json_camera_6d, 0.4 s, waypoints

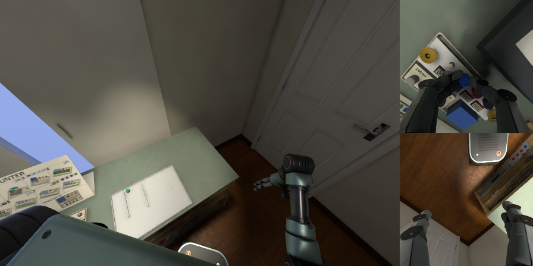R 346 274 640, 0 70 72, -97 -17 16, 126, tips 0 -75 146, 12 74 147, -12 74 147. L -696 530 650, 0 66 75, -30 72 -63, 10, tips 0 13 143, 12 -14 146, -12 -14 146. Base. Head 14 46. Camera 1664, 0 -70 -72
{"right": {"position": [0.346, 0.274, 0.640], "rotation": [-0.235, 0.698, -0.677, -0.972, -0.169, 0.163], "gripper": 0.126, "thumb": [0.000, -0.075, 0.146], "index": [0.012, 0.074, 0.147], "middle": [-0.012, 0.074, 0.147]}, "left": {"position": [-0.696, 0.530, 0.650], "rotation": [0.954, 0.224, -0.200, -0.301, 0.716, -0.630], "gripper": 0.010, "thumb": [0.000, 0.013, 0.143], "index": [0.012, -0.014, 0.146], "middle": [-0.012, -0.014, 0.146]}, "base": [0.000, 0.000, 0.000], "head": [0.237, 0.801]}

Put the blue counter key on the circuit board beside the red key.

{"right": {"position": [0.344, 0.273, 0.639], "rotation": [-0.235, 0.699, -0.676, -0.972, -0.168, 0.164], "gripper": 0.126, "thumb": [0.000, -0.075, 0.146], "index": [0.012, 0.074, 0.147], "middle": [-0.012, 0.074, 0.147]}, "left": {"position": [-0.696, 0.528, 0.648], "rotation": [0.954, 0.215, -0.207, -0.298, 0.715, -0.632], "gripper": 0.018, "thumb": [0.000, 0.017, 0.144], "index": [0.012, -0.017, 0.146], "middle": [-0.012, -0.018, 0.146]}, "base": [0.001, 0.000, 0.000], "head": [0.237, 0.801]}
